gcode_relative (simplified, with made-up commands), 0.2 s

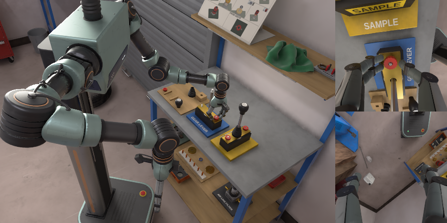R 395 -408 380, 0 0 -100, 0 100 0, 126, tips 0 -75 146, 12 74 147, -12 74 147. L 550 257 95, 0 0 -100, -82 -57 0, 31, tips 0 25 146, 12 -24 146, -12 -23 147. Base. Camera 495 -892 1152, -13 72 -68, 98 20 2

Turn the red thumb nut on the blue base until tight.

T2 G91 G1 X0.2 Y-1.9 Z0.1 A0.0 B0.0 C0.0 S31.1
T2 M100 (thumb) 0.0 -1.0 0.0
